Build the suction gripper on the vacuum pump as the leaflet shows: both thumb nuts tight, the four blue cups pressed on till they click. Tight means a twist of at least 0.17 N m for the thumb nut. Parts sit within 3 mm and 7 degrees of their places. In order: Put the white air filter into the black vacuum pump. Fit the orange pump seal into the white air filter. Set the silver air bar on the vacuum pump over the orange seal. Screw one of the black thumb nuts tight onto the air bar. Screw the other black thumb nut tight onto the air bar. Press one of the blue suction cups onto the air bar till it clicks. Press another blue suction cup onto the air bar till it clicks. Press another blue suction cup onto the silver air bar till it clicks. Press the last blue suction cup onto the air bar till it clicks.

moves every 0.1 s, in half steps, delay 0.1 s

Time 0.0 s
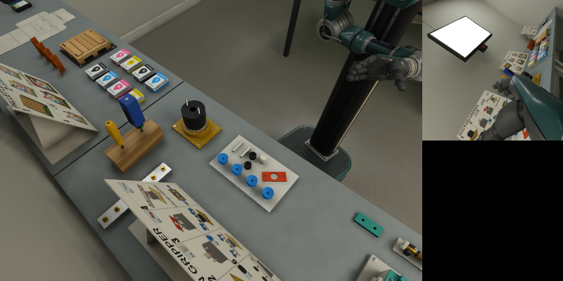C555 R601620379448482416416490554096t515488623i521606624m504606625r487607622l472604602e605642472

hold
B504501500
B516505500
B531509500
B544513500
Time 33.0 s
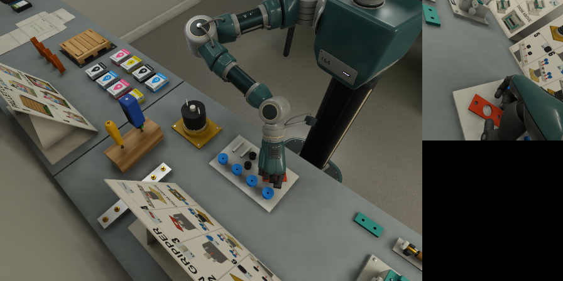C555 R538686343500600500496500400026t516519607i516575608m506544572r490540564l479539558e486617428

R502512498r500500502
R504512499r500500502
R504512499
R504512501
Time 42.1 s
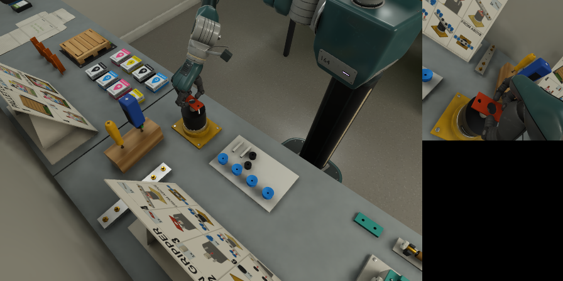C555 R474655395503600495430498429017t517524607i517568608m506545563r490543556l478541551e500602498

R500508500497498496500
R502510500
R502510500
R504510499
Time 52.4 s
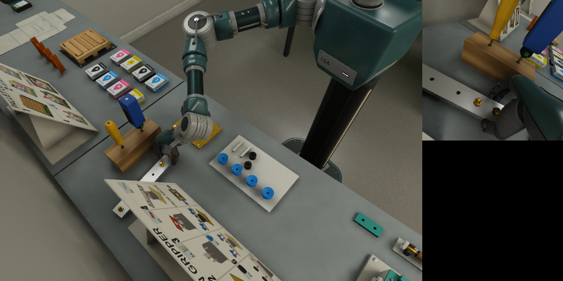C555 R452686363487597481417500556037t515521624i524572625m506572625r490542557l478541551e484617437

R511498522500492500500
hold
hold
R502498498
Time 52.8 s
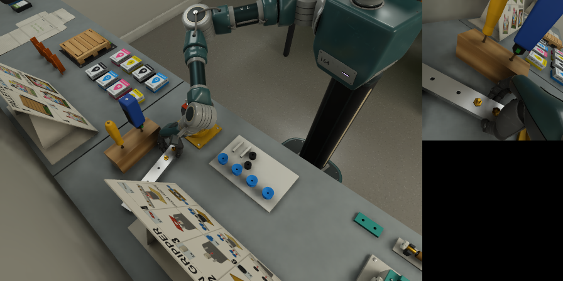C555 R454686368488597480414500551037t516521624i523572625m506572625r490543556l478542551e484617444

hold
Rt501510498i500495499m500495499
R502496500t501500500i500499500m500499500
R502494500t500499500i500501500m500501500
Rt500499500i500502500m500502500
R502492498t500499500i500503500m500503500
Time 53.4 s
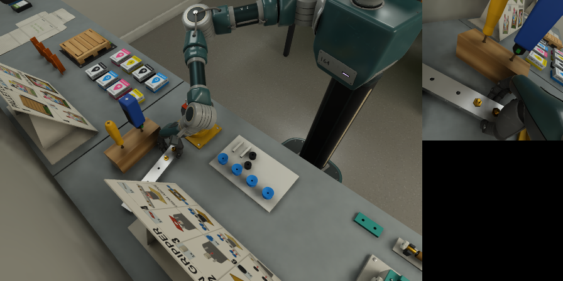C555 R454686368489597481414500551040t516518624i524573625m506573625r490543556l478542551e484617444

R502492500t500498500i500503500m500503500
R502486500t499495500i500505500m500506500r500500503l500498503
R504476501r500499504
R494468483i500503500r500498507l501498506
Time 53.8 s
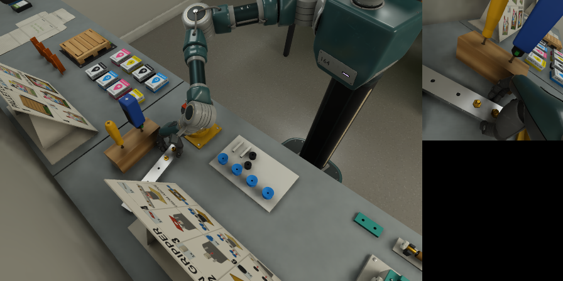C555 R454684368488597480414500551046t516516624i524577625m506577625r490542557l478542551e484616445

R478464455t500499500l501500504
R461468428500502500500r500500503l501500502
R454478416500504500500r500500502l500500502
R459488424r500500502
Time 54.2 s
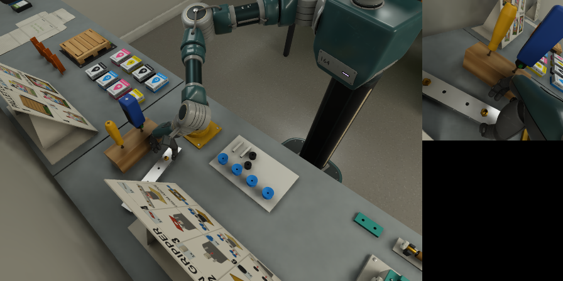C555 R449678361489597481414500551052t515513624i524580625m506580625r490541563l478540557e484613438

R473492446
R485494472r500500502l501500501
R495496489
hold
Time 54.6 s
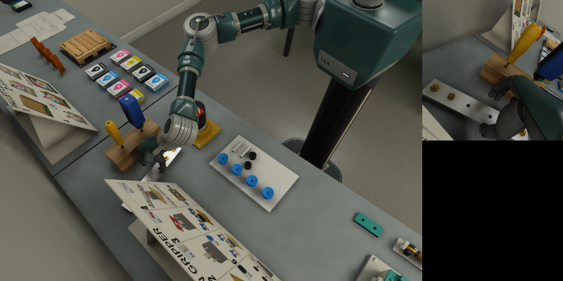C555 R442676349489598481415500552052t515513624i524580625m506580625r490541565l478540558e486613425

Rl500499501
R504500501500502500500
hold
R502498500
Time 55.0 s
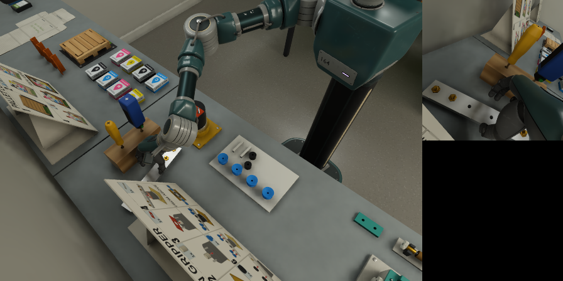C555 R442676349488597481415500553052t515513624i524580625m506580625r490541566l479539560e486613425

R502500500
R500508498
R501520496
R499532492
R499540490
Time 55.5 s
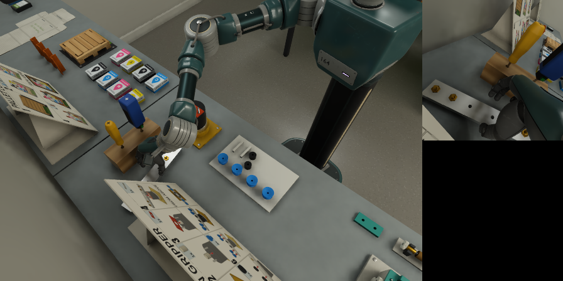C555 R442678348488597481415500553052t515513624i524580625m506580625r490541566l478539560e487614424

R499536492
R499528494
R500514498
hold
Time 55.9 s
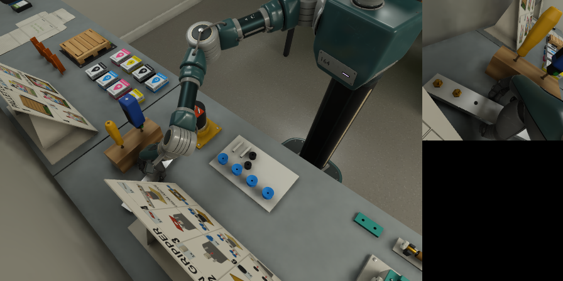C555 R441685347489598481415500553052t515513624i524580625m506580625r490541566l478539560e488618421

hold
hold
Rt500505500i500495500m500495500
hold
Rt500505500i500495500m500495500
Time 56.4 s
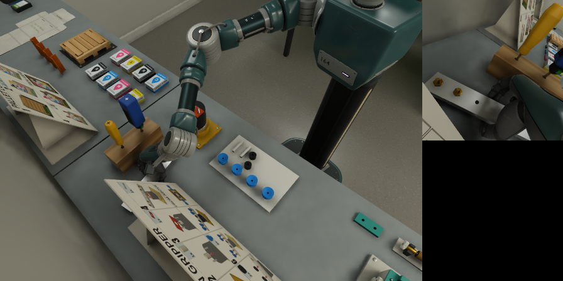C555 R441686347488597481415500553050t515514624i524579625m506579625r490541566l478539560e488619421

Rt500504500i500495500m500495500
Rt500504500i500495500m500495500
Rt500504500i500501500m500499500
Rt500505499i500498499m500498499r500500499
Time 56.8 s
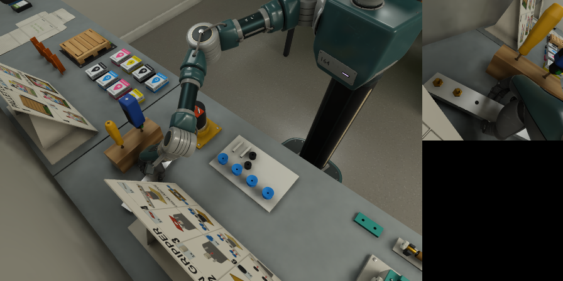C555 R441686347488597481415500553039t515519625i524573626m506573626r490541566l478539560e488618421

Rt501516496i499492498m500493497r500500497l501501498
Rt502525493i499486497m500487496
Rt502527492i498485497m500486495r500500497l501500497
Ri498485497m499485496r500500497l501500497
hold
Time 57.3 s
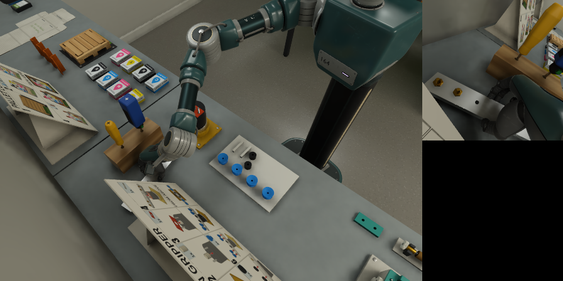C555 R441686347488597481415500553036t515521624i524572625m506573625r490541563l479539557e488619421

Rr500500497l500500498
R504496501t503527492m500486495l500500498
R504488501r500501497l500500498
R503474504
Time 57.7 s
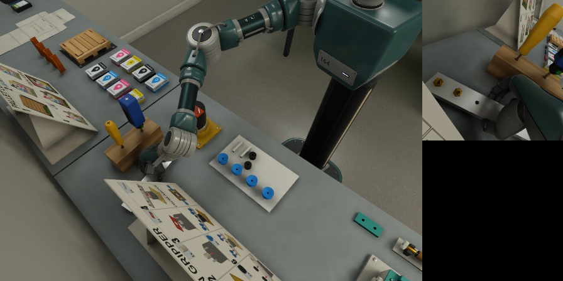C555 R441686347488597481415500553036t515521624i523572625m506572625r490540560l479539554e488618421

R503450510r500501497l500501498
R503426521
R504410529
R506404533r500501499l500501499
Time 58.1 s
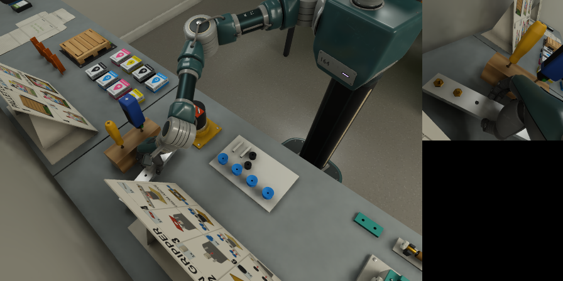C555 R441676349488597481415500553036t515521624i523572625m506572625r490541557l478540552e486614425

R512406536500496500500
R517412539500488500500
R525418542500476500500
R530422546500468500500
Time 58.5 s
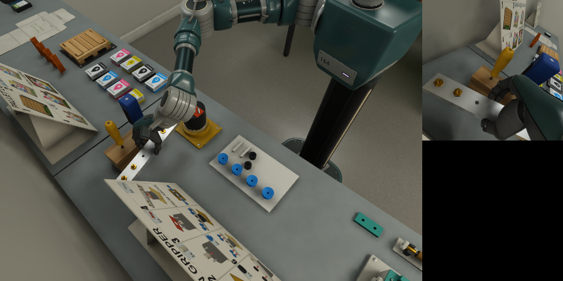C555 R443658357489597480413500549036t515521624i523572625m506572625r490542556l478541551e484605435

R536434551500462500500
R542450554500462500500
R544470552500464500500
R539480545500464500500
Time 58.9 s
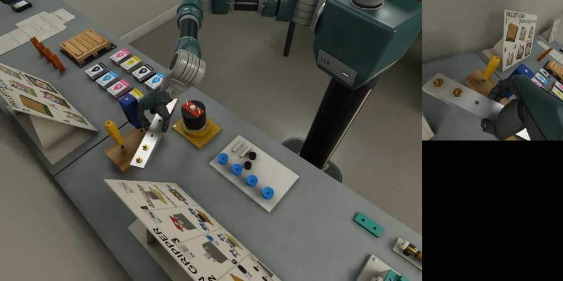C555 R451647367494597478403500525036t515521624i523572625m506572625r490542556l478541551e483599452

R531490538500462500500
R530494536500460500500
R530498536500460500500
R530500536500460500500
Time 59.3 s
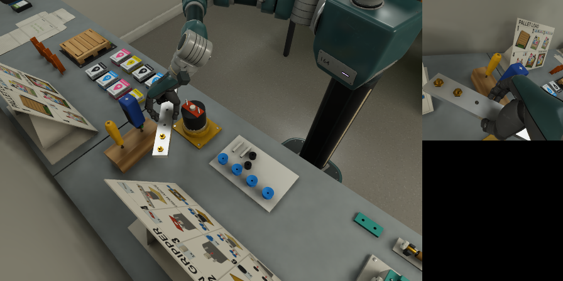C555 R457645375500597477400500499036t515521624i523572625m506572625r490542556l478541551e486599468

R530500536500460500500
R530500536500460500500
R530500536500462500500
R528502534500462500500t501527492r499501499l500501500
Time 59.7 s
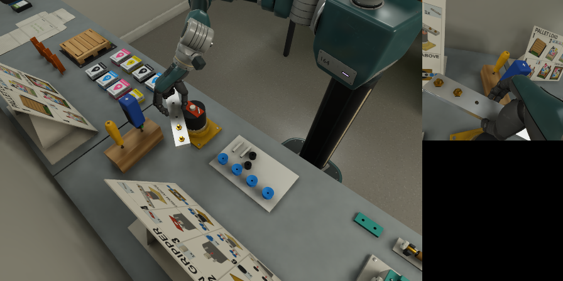C555 R463646382506597479404500471036t515521624i523572625m506572625r490542556l478541551e490601482

R530502534500460500500
R530502534500460500500e533500559
R530502536500460500500
R530500536500460500500
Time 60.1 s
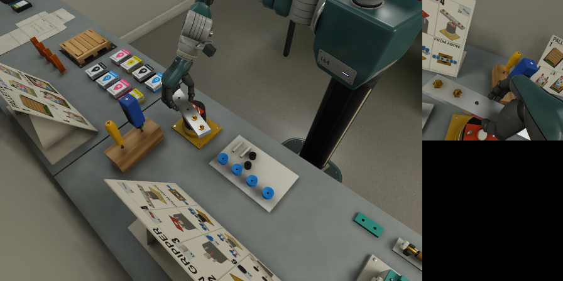C555 R469647389512598481416500446036t514521624i523572625m506572625r489543556l478542551e496602493

R526502532500464500500
R521500523498474500500
R514500514498484500500
R507498505500492500500
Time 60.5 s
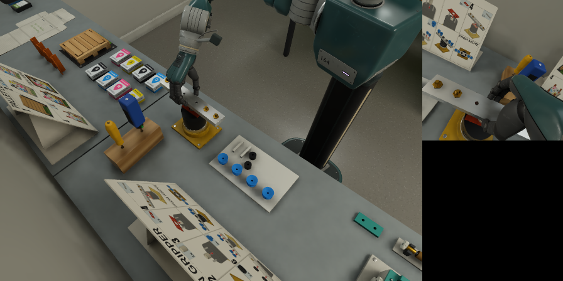C555 R474648395516597484430500429036t514521624i523572625m506572625r489543556l478542551e502603501

R504496501
hold
hold
hold
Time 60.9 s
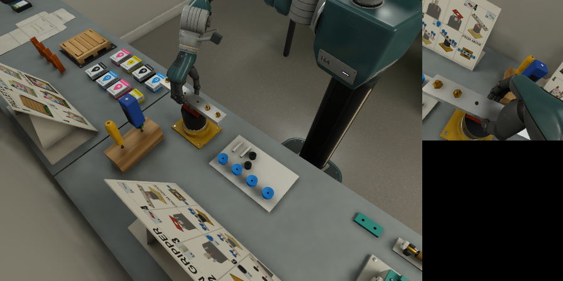C555 R474648396516597485431500427036t514521624i523572625m506572625r489543556l478542551e503603501

R502500500498502500500t504528492
R502506500498502498500
R502510502496502498500
R500508502496502498500
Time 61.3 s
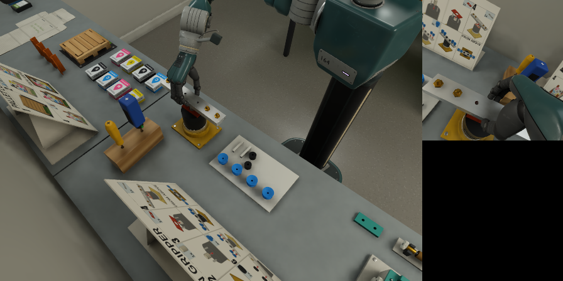C555 R474649396517597484431500428036t515521624i523572625m506572625r489543556l478542551e503604502

R500508500
R502508500
R504508499
R504508501
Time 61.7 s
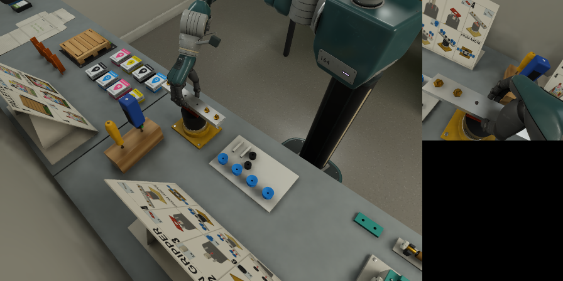C555 R474652396518597482430500429036t515521624i523572625m506572625r489543556l478542551e503604502

R502508498
R502508500
R502508498
R502508500
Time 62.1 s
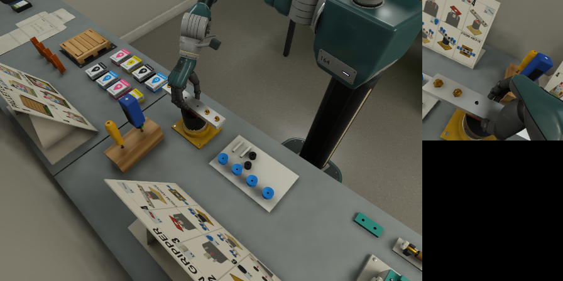C555 R474654396518597482430499429036t515521624i523572625m506572625r489543556l478542551e503605502

R502508498
R502508500
R504508499
R502508500
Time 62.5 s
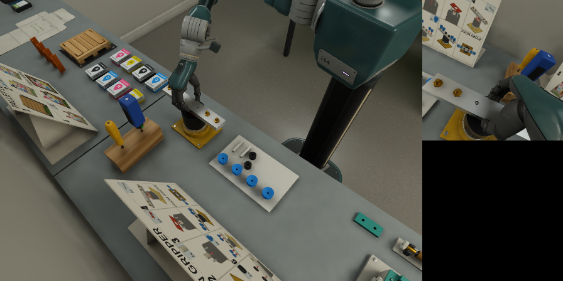C555 R473656396518597482430499428036t515521624i523572625m506572625r489543556l478542551e503605502

R502508498
R502508500
R504508499
R504512501
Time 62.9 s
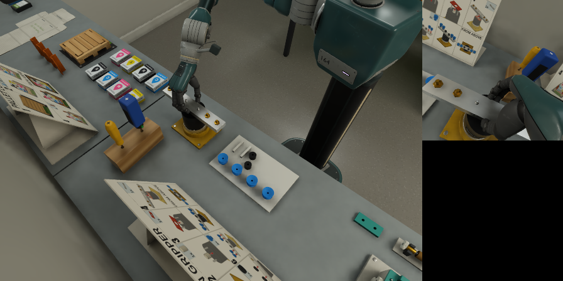C555 R473658396518597482430499428036t515521624i523572625m506572625r489543556l478542551e503606502

R502496500
hold
hold
R504498499
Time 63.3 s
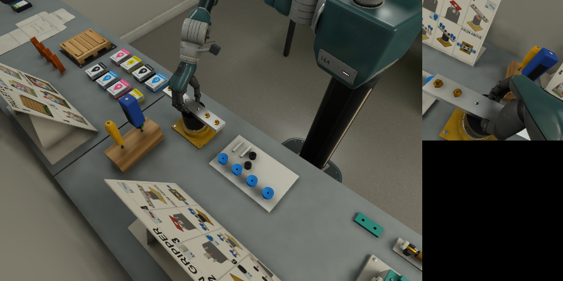C555 R473658396518597482430500428036t515521624i523572625m506572625r489543556l478542551e503606502

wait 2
R506498501
R510498503
hold
R506498503t502527492i500486496m499487496
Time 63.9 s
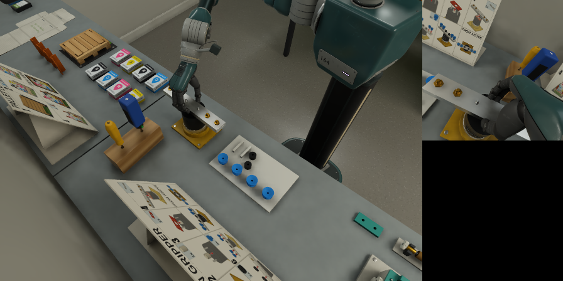C555 R474658396518597482430499428036t515521624i523572625m506572625r489543556l478542551e503606502

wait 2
Rt501514497i499492499m500493498
Rt500499500i499500500m501500500
R506496503i499501500m500501500
R504494501t500498500i499501500m500501500
